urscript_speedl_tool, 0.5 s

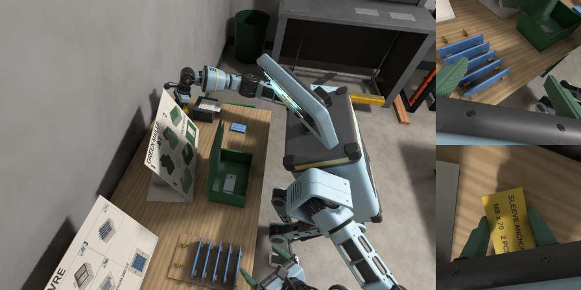R -198 936 1049, -32 94 -13, -38 0 93, 51. L 143 800 243, -47 53 71, 83 0 55, 110. Base. Camera 1833, 2 76 65, 100 -2 0

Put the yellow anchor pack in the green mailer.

speedl(in_tool([-0.001, -0.057, -0.180, -0.04, -0.01, 0.11]), a=5) # right
rq_move(161) # right
speedl(in_tool([0.000, 0.000, 0.000, 0.00, 0.00, 0.00]), a=5) # left
rq_move(0) # left
set_base([0.000, 0.000, 0.000])
